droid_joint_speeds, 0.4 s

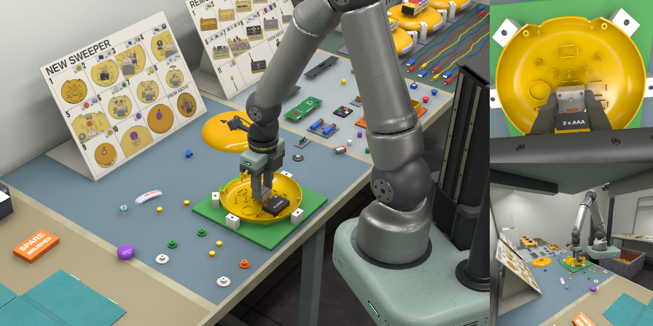R joints 69 18 10 138 -8 25 6, 206 -292 51, 0 0 -100, -86 -52 0, 33. Torso joints 486. Base. Camera 764 989 1112, -30 -76 -58, -93 37 0

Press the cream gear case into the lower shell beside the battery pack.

[-0.03, 0.12, -0.04, 0.02, -0.03, -0.16, 0.03, 0.99, 0.000, 0.000, 0.000, 0.000]
